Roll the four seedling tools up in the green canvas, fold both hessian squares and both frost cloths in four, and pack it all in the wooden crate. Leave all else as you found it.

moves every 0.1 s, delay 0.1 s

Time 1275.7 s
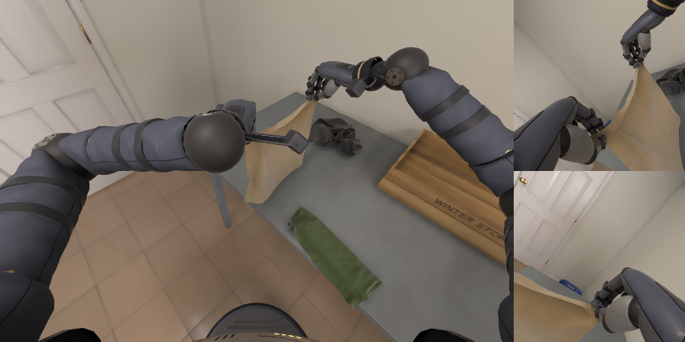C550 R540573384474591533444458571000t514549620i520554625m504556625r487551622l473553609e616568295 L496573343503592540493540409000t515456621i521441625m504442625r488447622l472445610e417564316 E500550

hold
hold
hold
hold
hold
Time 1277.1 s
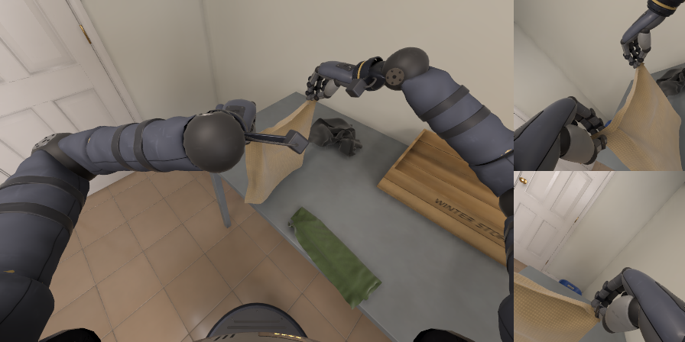C550 R540573384474591533444458571000t513549620i520554625m504556624r487551622l473553609e616568295 L496573343503592540493540409000t515456621i521441625m504442625r488447622l472445610e417564316 E500550

R517501486 L514500483e518491507
R523502482501500501500 L519502477e520481509
R523504481 L519504477e523478508
R516508487 L512507485e516486505
R506512495501500500500 L505511494501499500500e506492503
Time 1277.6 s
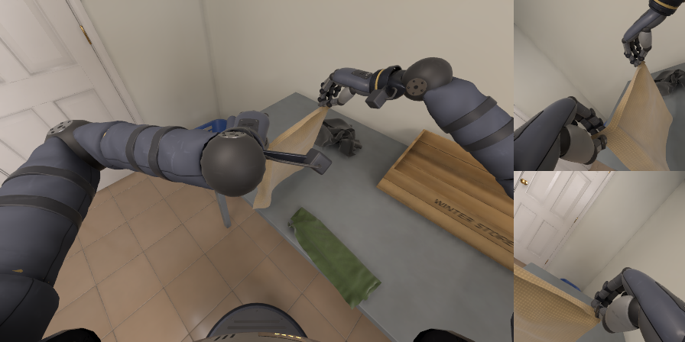C550 R549574377473590534444457571000t513549620i520554625m504556624r487551622l473553609e623568286 L503575334503591540493541409000t515456621i521441625m504442625r488447622l472445610e425558320 E500550

R498520502501500501500 L498520501e497493500
R494528505501499501500 L494528505501499500500e491498498
R491529509 L491529509501498500500e485507497
R488527513501500501500 L488527513
R483526518 L482526518501499500500
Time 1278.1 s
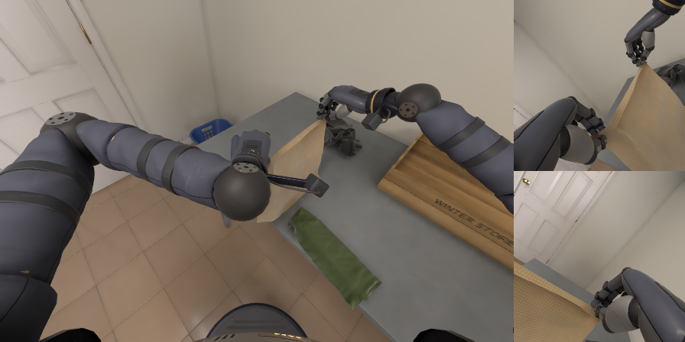C550 R548587379472589536444455569000t513549620i520554625m504556624r487551622l473553609e622574285 L502587336502591542495543410000t515456621i521441625m504442625r488447622l472445610e422558318 E500550

R478525523 L477525522501498500500
R476524525501500500500 L476524524
R476524525 L476524525501499500500
R478524524501501500500 L477524524
R479524523 L478524523501499500500
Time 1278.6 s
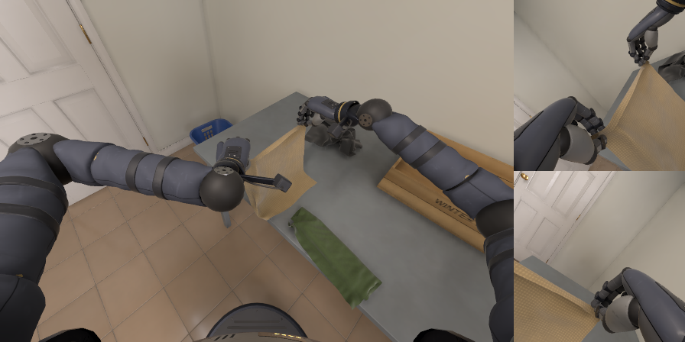C550 R536601392471589536445454569000t513549620i520554625m504556624r487551622l473553609e609582296 L490601348501590544497544410000t515456621i521441625m504442625r488447622l472445610e406564311 E500550

R479524522e475507516 L479524522
R479523522 L479523521501499499500
R481521520 L480521520
R484519518 L483519518
R488514514 L487515513501499500500
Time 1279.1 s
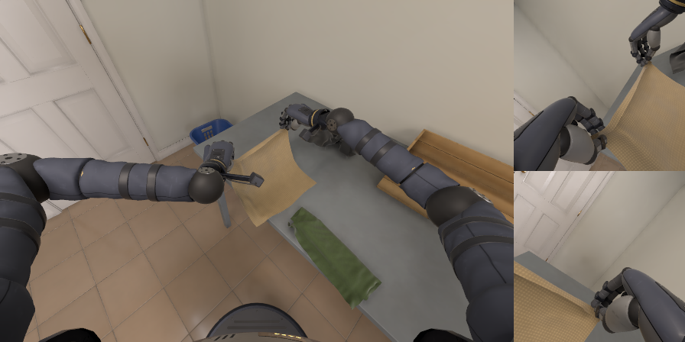C550 R525613403471589536445454569000t513549620i520554625m504556624r487551622l473553609e597585303 L479613359501589545499545411000t515456621i521441625m504442625r488447622l472445610e399567305 E500550

R491510509 L491510509
R496505505 L495505505
hold
hold
L501499499
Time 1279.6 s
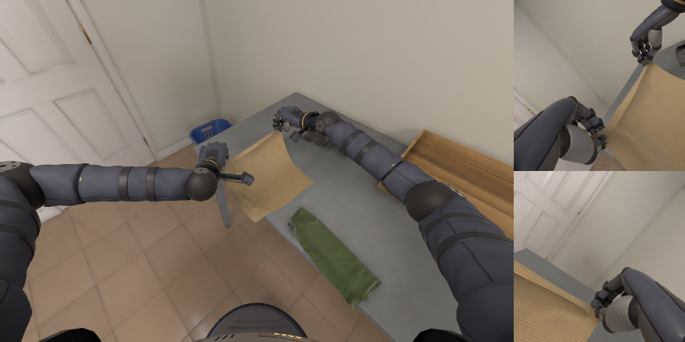C550 R521618407471588537445453569000t513549620i520554625m504556624r487551622l473553609e591586306 L475618364500589545499545411000t515456621i521441625m504442625r488447622l472445610e397569303 E500550

hold
hold
hold
hold
R497500504 L499500503
R494501509 L497500507
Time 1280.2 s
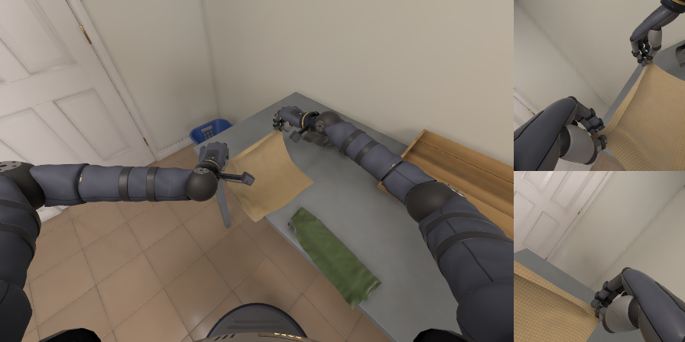C550 R521618408471588537445453569000t513549620i520554625m504556624r487551622l473553609e591586306 L475618364500589545499545411000t515456621i521441625m504442625r488447622l472445610e397569303 E500550

R491501515 L495501510
R489501518 L494501512
R488501519 L494501513e500495501
R489501519 L495501513
R490501517 L496501512
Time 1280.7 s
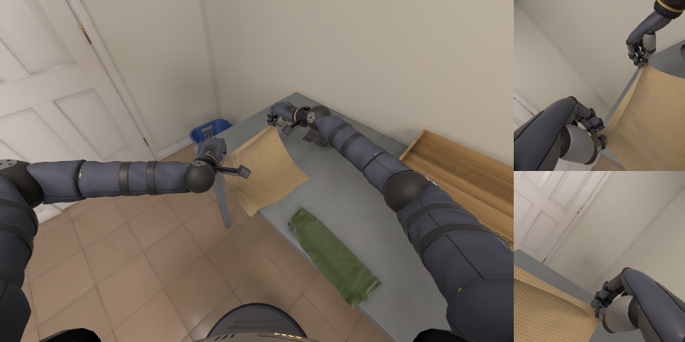C550 R515619417471588537445453569000t513549620i520554625m504556624r487551622l473553609e577584313 L472619371500589545499545411000t515456621i521441625m504442625r488447622l472445610e396568303 E500550

R491501515 L496501510
R493501512 L496500508
R495500509 L497500506
hold
R500500501
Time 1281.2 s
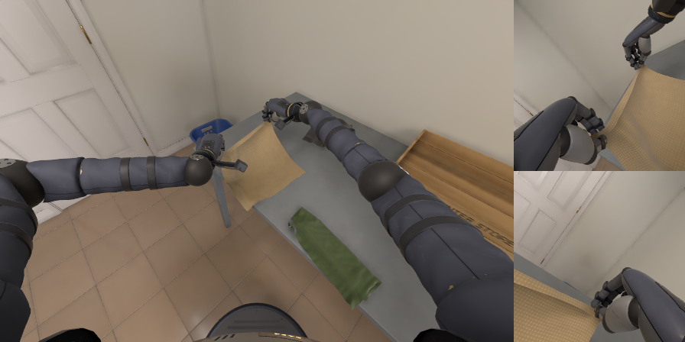C550 R511620423471588537445453569000t513549620i520554625m504556624r487551622l473553609e566581316 L470620375500589545499545411000t515456621i521441625m504442625r488447622l472445610e396568303 E500550

hold
hold
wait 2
L500500500
hold
R501499499 L501500499
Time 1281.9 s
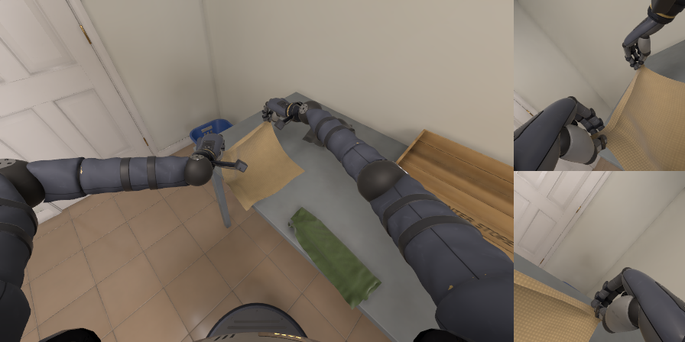C550 R511620423471588537445453569000t513549620i520554625m504556624r487551622l473553609e566581316 L470620375500589545499545411000t515456621i521441625m504442625r488447622l472445610e396568303 E500550

R506500493 L503500495
R513501484 L506500490
R520503476 L510502486501500500500
R523504471e547509481 L513505482
R523507469500501501500 L513507481501500500500e507507503
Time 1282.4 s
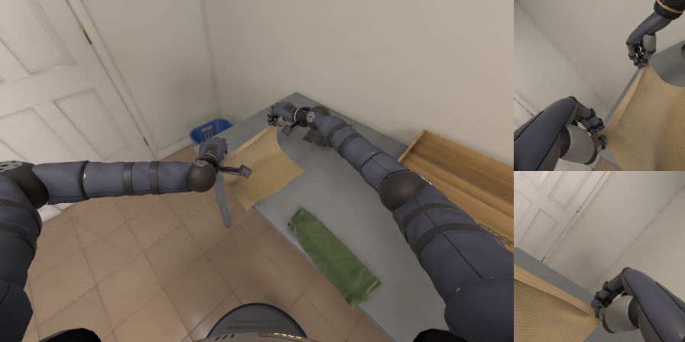C550 R519621414472588537445453569000t513549620i520554625m504556624r487551622l473553609e583585310 L475621369500589546499546411000t515456621i521441625m504442625r488447622l472445610e398570304 E500550

R522509470 L512508482502500500500e508508503
R520510473 L513510482502500500500e510511503
R519511475 L512512482502500500500e510513502
R518514476500501500500 L513515482502500500500e511515501
R517518477 L513519481503500500500e512518500
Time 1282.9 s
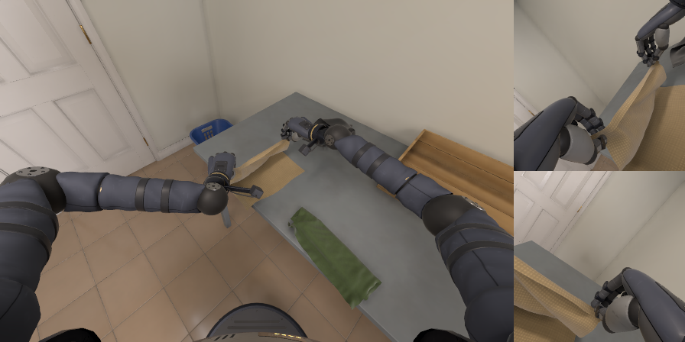C550 R530626400472588538447452570000t513549620i520554625m504556624r487551622l473553609e598589300 L481626360501587549499549413000t515456621i521441625m504442625r488447622l472445610e402575305 E500550

R515521479501501501500 L513522482503500500500e514520500
R515523480501502501500 L512523483503500500500e514520499
R513523482501502501500 L511522484503500500500
R511521484502501502500 L510522485503500500500
R510520486502501501500 L509521487503500500500
